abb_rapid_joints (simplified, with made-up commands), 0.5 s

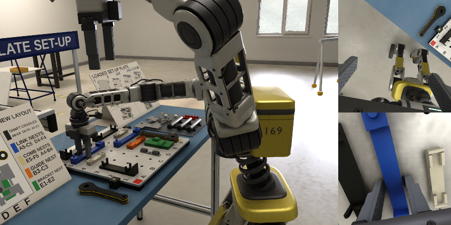R joints 79 26 -77 66 -102 93 -28, 559 -171 899, 0 0 -100, -92 40 0, 32. L joints -14 147 52 80 -34 114 -143, 334 226 1313, 0 0 -100, 0 -100 0, 110. Torso joints 389. Base. Camera 150 864 1403, 7 -95 -31, -100 -6 -4
T_ROB_R: MoveAbsJ [79.2,26.1,-77.0,66.3,-102.3,93.4,-27.6], v10, fine, tool0;
T_ROB_R: g_MoveTo 32.1;
T_ROB_L: MoveAbsJ [-13.8,146.6,51.9,80.1,-34.4,114.0,-142.7], v10, fine, tool0;
T_ROB_L: g_MoveTo 110.0;
Set_torso [388.8];
Set_base [0.0,0.0,0.0];

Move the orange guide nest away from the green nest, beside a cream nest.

T_ROB_R: MoveAbsJ [81.3,30.0,-75.7,72.8,-100.3,97.2,-25.2], v60, fine, tool0;
T_ROB_L: MoveAbsJ [-13.8,146.7,52.0,80.2,-34.4,114.0,-142.6], v10, fine, tool0;
